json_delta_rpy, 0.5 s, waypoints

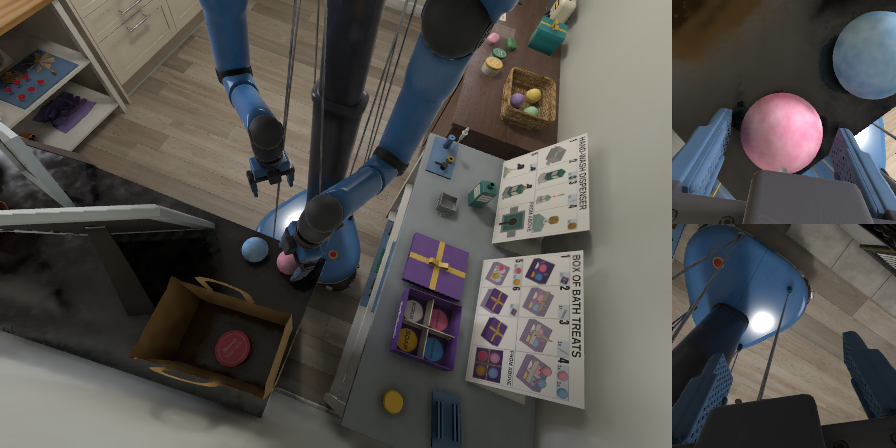R 226 -79 233, 0 0 -100, 68 -73 0, 94. L 421 61 258, 21 -23 -95, -75 -66 0, 84. Base. Camera 651 167 1003, -44 -4 -90, -33 94 12

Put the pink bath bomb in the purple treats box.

{"left": {"position": {"x": 0.0, "y": 0.0, "z": 0.5}, "rotation": {"roll": 0.0, "pitch": -0.1, "yaw": 0.0}, "grip": 0.77}, "base": {"forward": -0.1, "left": 0.0, "turn_left": 0.0}}
